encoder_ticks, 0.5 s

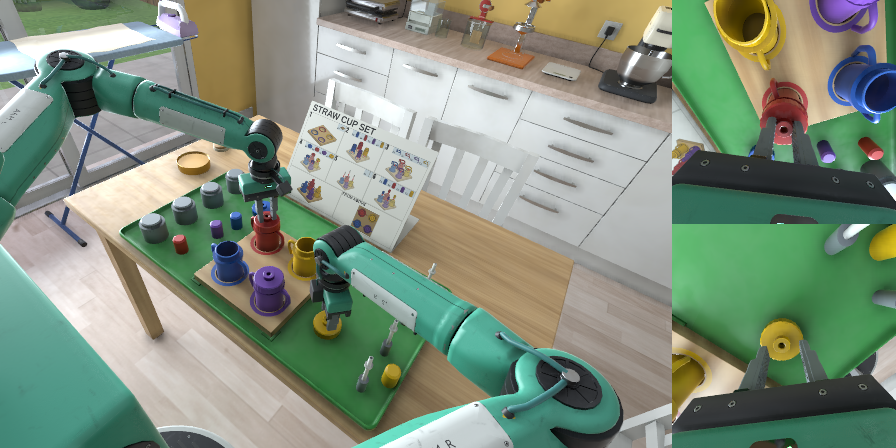R joints 94 34 -104 112 -91 78 -63, 512 -110 57, 0 0 -100, -64 -77 0, 40. L joints 106 35 -110 99 102 -77 -58, 599 161 126, 1 -1 -100, -88 47 -1, 22. Torso joints 512. Base. Camera 131 -329 721, 63 39 -67, 60 -80 10
3122,2435,865,3320,1013,2936,1329,40,3257,2451,793,3170,3204,1173,1383,22,512,0,0,2048

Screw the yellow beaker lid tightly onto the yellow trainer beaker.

3121,2434,865,3317,1013,2936,1328,40,3215,2459,825,3168,3176,1157,661,0,513,0,0,2048
